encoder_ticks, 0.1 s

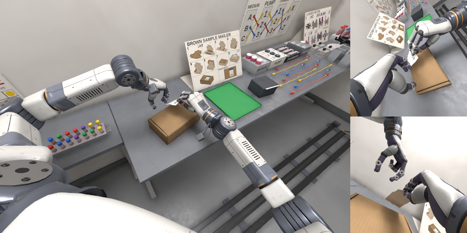R joints 40 5 -56 74 140 -16 -103, 581 213 171, 35 81 -47, 18 43 88, 0, tips 15 41 124, 23 52 125, 7 51 125, -10 43 56, -22 42 50. L joints 42 67 -40 119 62 -68 27, 516 286 184, 0 0 -100, -95 31 0, 42, tips 15 -19 124, 24 -75 125, 6 -76 125, -10 -40 66, -21 -39 60. Torso joints 712. Base. Head 24 49. Camera 121 32 621, 60 27 -75, 41 -91 0
2501,2104,1410,2895,3640,1863,871,0,15,41,124,23,52,125,7,51,125,-10,43,56,-22,42,50,2529,2811,1593,3403,2748,1271,2351,42,15,-19,124,24,-75,125,6,-76,125,-10,-40,66,-21,-39,60,712,0,0,2048,2325,2600

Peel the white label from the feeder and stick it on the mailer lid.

2476,2093,1433,2875,3631,1836,847,0,18,54,118,21,43,122,6,44,121,-10,42,56,-21,41,51,2529,2811,1593,3403,2748,1271,2351,41,15,-19,124,24,-75,125,6,-76,125,-10,-40,66,-21,-39,60,712,0,0,2048,2325,2600
